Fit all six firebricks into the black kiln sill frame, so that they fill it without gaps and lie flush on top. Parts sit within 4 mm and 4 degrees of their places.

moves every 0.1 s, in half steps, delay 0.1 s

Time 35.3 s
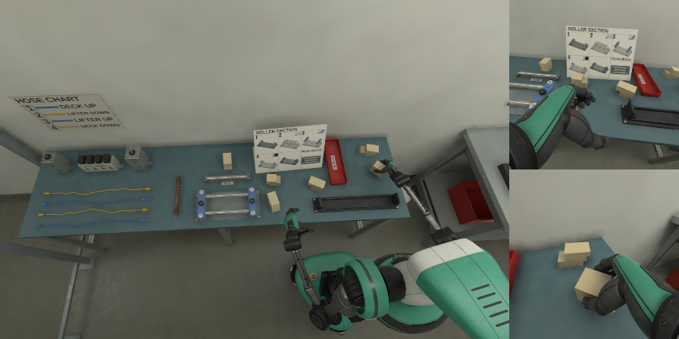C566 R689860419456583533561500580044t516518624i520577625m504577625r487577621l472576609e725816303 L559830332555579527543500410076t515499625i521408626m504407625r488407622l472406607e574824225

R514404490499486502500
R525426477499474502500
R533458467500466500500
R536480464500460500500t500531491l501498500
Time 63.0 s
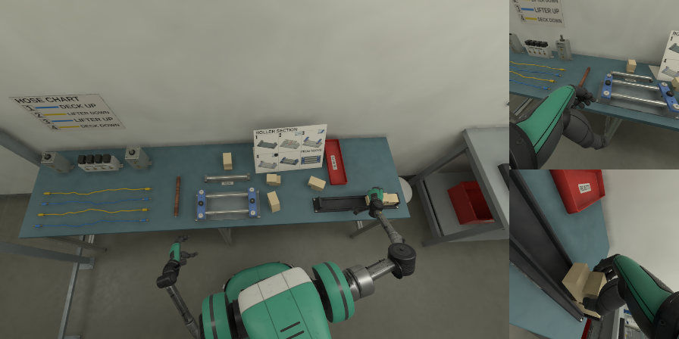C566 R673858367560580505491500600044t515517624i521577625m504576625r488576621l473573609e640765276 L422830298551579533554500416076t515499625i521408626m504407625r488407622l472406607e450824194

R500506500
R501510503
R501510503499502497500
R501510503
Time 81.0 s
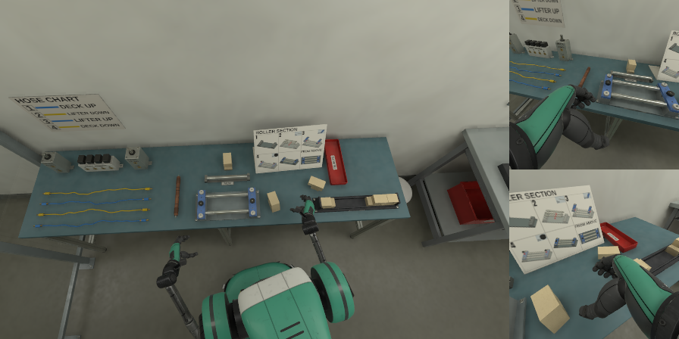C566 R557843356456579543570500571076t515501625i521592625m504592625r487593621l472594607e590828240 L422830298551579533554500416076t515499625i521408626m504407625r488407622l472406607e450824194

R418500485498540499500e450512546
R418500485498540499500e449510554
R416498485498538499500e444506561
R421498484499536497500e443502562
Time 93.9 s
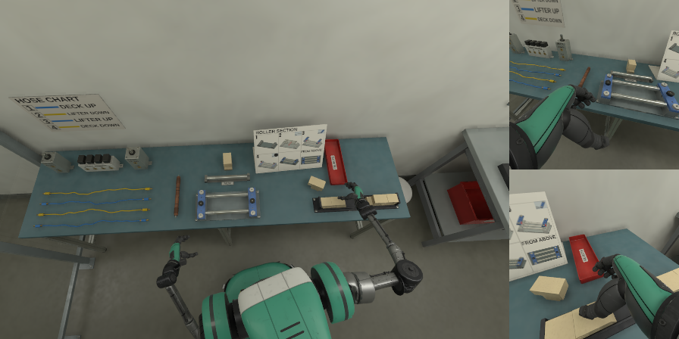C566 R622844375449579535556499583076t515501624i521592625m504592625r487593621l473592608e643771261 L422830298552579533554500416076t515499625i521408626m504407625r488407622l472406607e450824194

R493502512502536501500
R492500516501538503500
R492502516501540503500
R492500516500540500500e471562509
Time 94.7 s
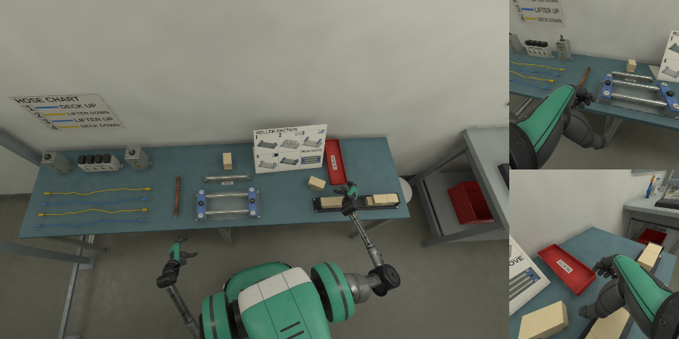C566 R622844381473577558590499543076t515501624i521592625m504592625r487593621l473592608e634796260 L422830298551579533554500416076t515499625i521408626m504407625r488407622l472406607e450824194

R492500516500540500500
R492498516502538501500
R492500516502536501500
R496500511500526500500
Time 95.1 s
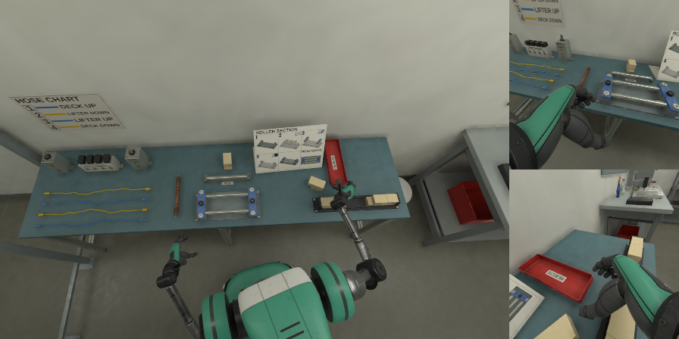C566 R622844385490577564599500516076t515501624i521592625m504592625r487593621l473592608e625805267 L422830298551579533554500416076t515499625i521408626m504407625r488407622l472406607e450824194

R498500506
hold
hold
hold
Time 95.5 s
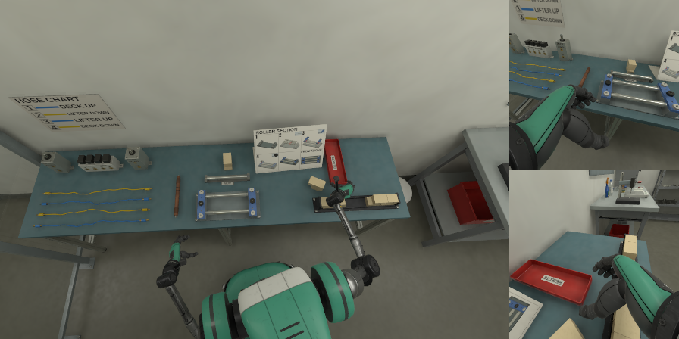C566 R621844386495577564600500508076t515501624i521592625m504592625r487593621l473592608e621808271 L422830298551579533554500416076t515499625i521408626m504407625r488407622l472406607e450824194

B501502500
B503509500
B506520500
B510531500
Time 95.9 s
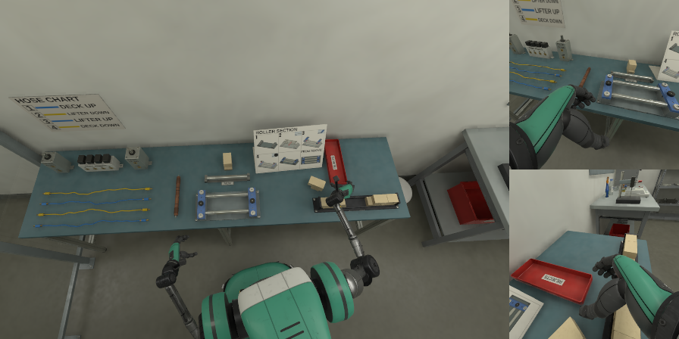C566 R620844386495577564600500508076t515501624i521592625m504592625r487593621l473592608e620808271 L421830298551579533554500416076t515499625i521408626m504407625r488407622l472406607e449824194

B514541500
B517550500
B519557500
B521563499
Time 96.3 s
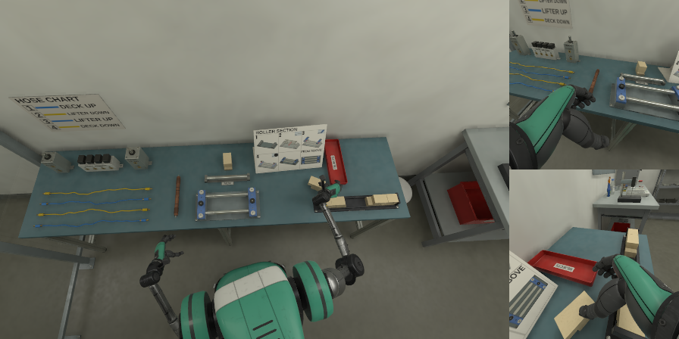C566 R601844387495577564600500508076t515501624i521592625m504592625r487593621l473592608e603808272 L402830299551579533554500416076t515499625i521408626m504407625r488407622l472406607e432824195

B522566499
B522568500
B522567500
B521565500
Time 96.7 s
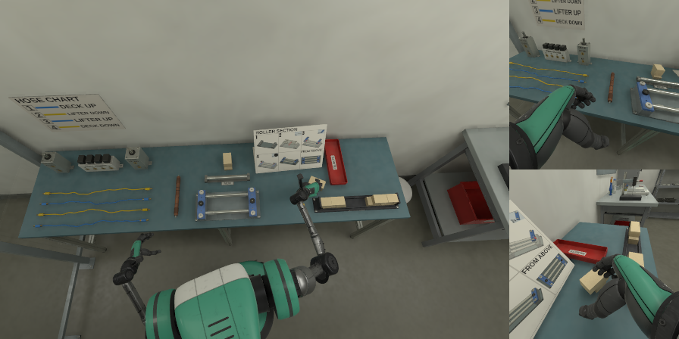C566 R569844389495577564600500508076t515501624i521592625m504592625r487593621l473592608e569808274 L370830301552579533554500416076t515499625i521408626m504407625r488407622l472406607e398824197

B520559500
B518553500
B515544499
B511535500
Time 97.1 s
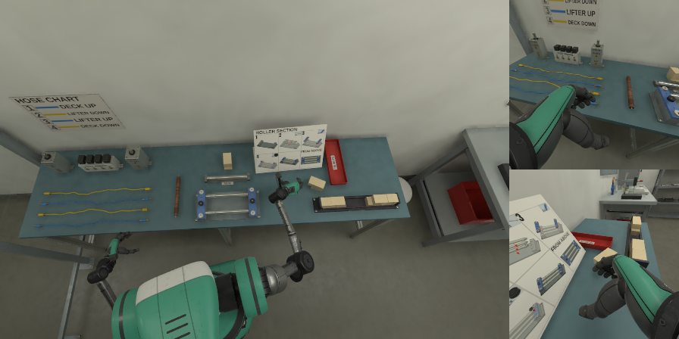C566 R548843390495577564600500508076t515501624i521592625m504592625r487593621l473592608e550808275 L348831303552579533554500416076t515499625i521408626m504407625r488407622l472406607e379824198

B508524500
B504513500
B503507500
B506510500
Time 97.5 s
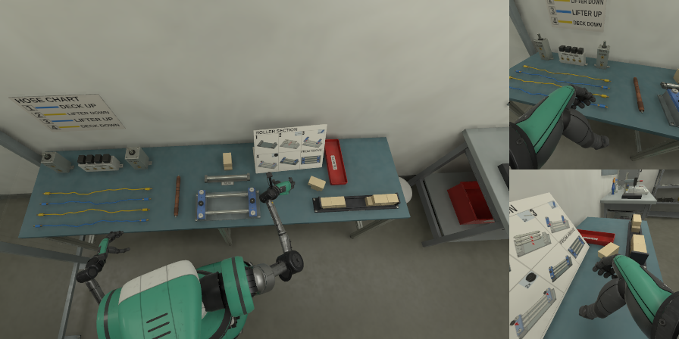C566 R539843391496577564600499507076t515501624i521592625m504592625r487593621l473592608e539808276 L339831303552579533554500416076t515499625i521408626m504407625r488407622l472406607e368824199

B512519500
B518529500
B524538501
B528546500
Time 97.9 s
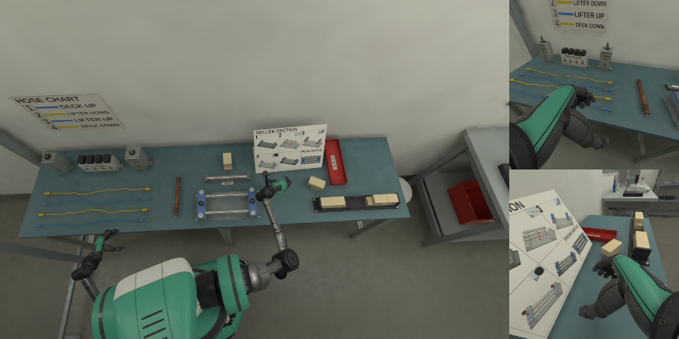C566 R531844394495577564600501508076t515501624i521592625m504592625r487593621l473592608e531808278 L331830306551579533554501416076t515499625i521408626m504407625r488407622l472406607e360824201

B531552500
B534556500
B537559501
B538561501
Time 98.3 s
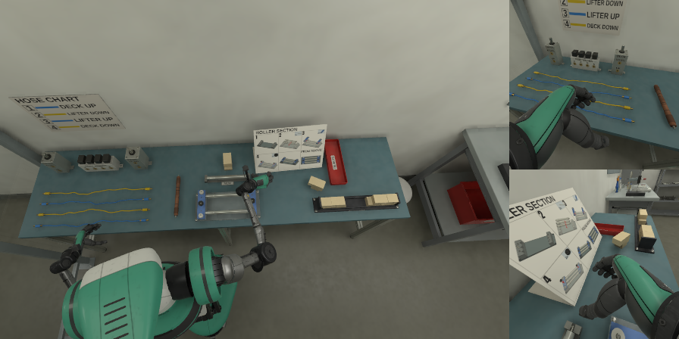C566 R502844402495577564600500508076t515501624i521592625m504592625r487593621l473592608e502808287 L303830314551579533554500416076t515499625i521408626m504407625r488407622l472406607e331824210

B537561500
B536559500
B534556500
B531551501
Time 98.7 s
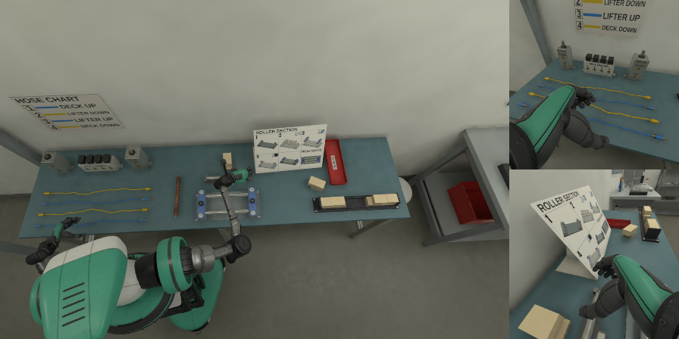C566 R478844410495577564600500508076t515501624i521592625m504592625r487593621l473592608e481808293 L278831322552579533554500416076t515499625i521408626m504407625r488407622l472406607e310824216

B526543500
B521535500
B516526500
B510517501
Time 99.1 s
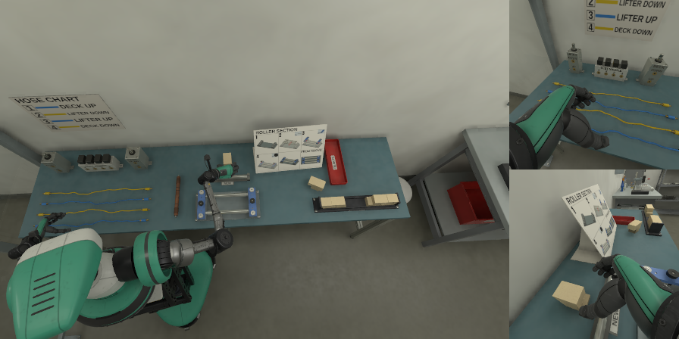C566 R459844415495577564600500508076t515501624i521592625m504592625r487593621l473592608e461808300 L259831327552579533554500416076t515499625i521408626m504407625r488407622l472406607e290824222

hold
hold
hold
hold
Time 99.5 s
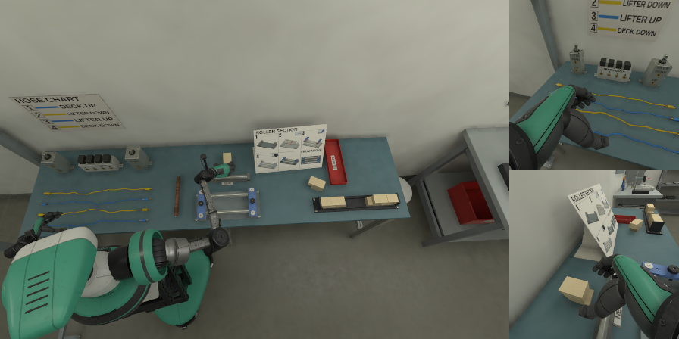C566 R456844416495577564600500508076t515501624i521592625m504592625r487593621l473592608e456808301 L257830327552579533554500416076t515499625i521408626m504407625r488407622l472406607e285824224

hold
hold
hold
hold
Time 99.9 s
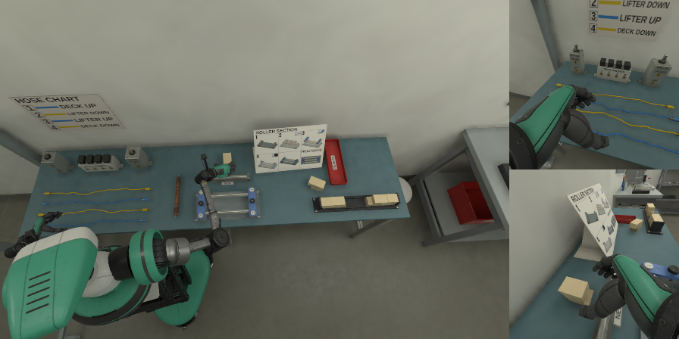C566 R456844416495577564600500508076t515501624i521592625m504592625r487593621l473592608e456808301 L257830328552579533554500416076t515499625i521408626m504407625r488407622l472406607e285824224

hold
hold
R500502506
R504516536502498501500
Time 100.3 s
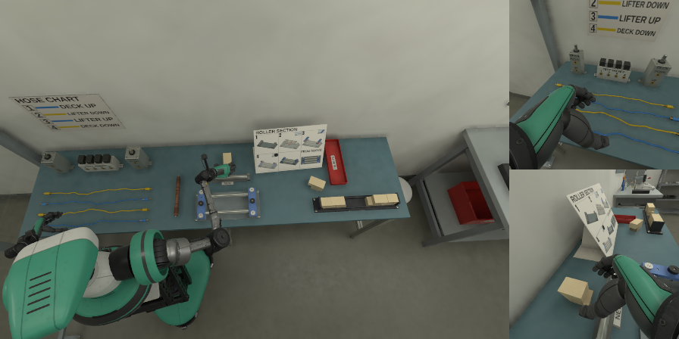C566 R456844416495577564600500508076t515501624i521592625m504592625r487593621l473592608e456808301 L257830327551579533554500416076t515499625i521408626m504407625r488407622l472406607e285824224

R510534567t500502500i500497500m500497500r500497500l500498501
R513546581504498499500t500505500i500495500m500495500r500495500
R511552576504496499500r500496500
R506560547t500505500m500499500
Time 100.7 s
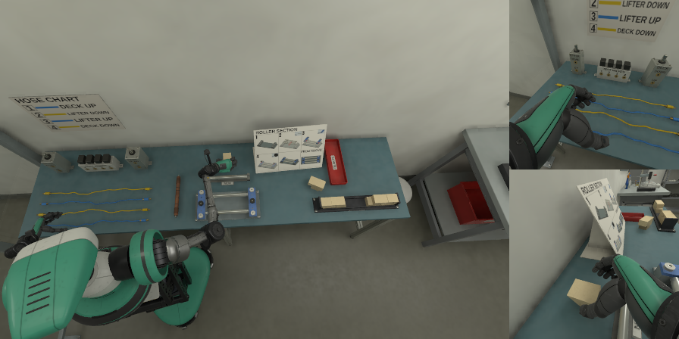C566 R459851429494575565600500509069t515504624i521589625m504588625r487589621l473591609e450809309 L257830327551579533554500416076t515499625i521408626m504407625r488407622l472406607e285824224

R502562518t500514500i500493500m500496500
R500554500t500501500i500499500m501500500
R499540497t500497500i500501500
R500524500m500502500
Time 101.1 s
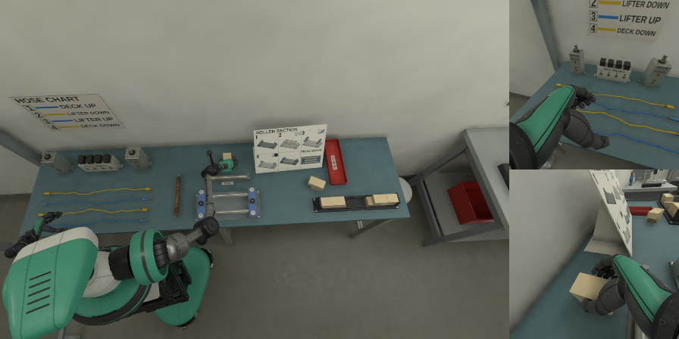C566 R459862433493575566599500510059t515511625i521585625m504586625r487588621l473590609e442811315 L257830327551579533554500416076t515499625i521408626m504407625r488407622l472406607e285824224

hold
hold
hold
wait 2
Rt500502500i500497500m500497500r500497500l500498500
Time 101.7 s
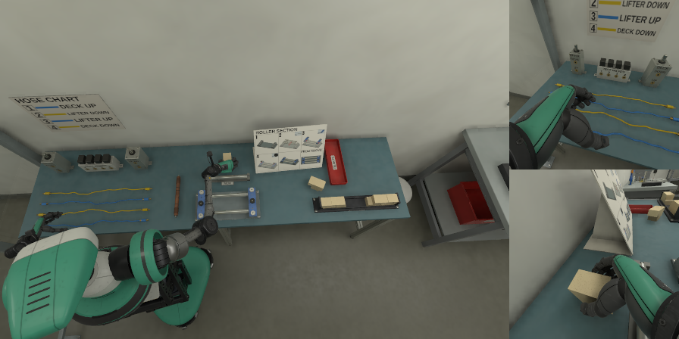C566 R459864433493575566599500510065t515507625i521587625m504588625r487588621l473590609e441812316 L257830327551579533554500416076t515499625i521408626m504407625r488407622l472406607e285824224

Rt500508500i500492500m500492500r500491500l500492500
Rt500511500i500488500m500488500r500488500l500488500
Rt500511500i500490500m500489500r500489500l500489500
Rt500503500i500495500m500495500r500495500l500495500
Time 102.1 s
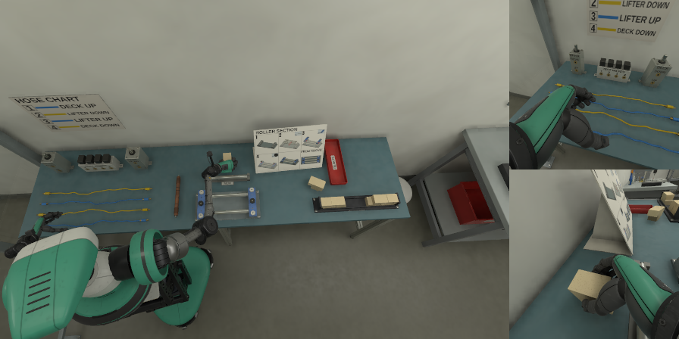C566 R459865433493575566599500510048t515515625i521577626m504578625r487578622l473580609e441812316 L257830328551579533554500416076t515499625i521408626m504407625r488407622l472406607e285824224

Rt500503499m500499499l500496500
Rt501517497i499492499m500497499r500498500
Rt502529493i499486497m500494498r500497499
Rt502531492i499484496m500493498r500496499
Rt502532492i500481496m500490498l500498500
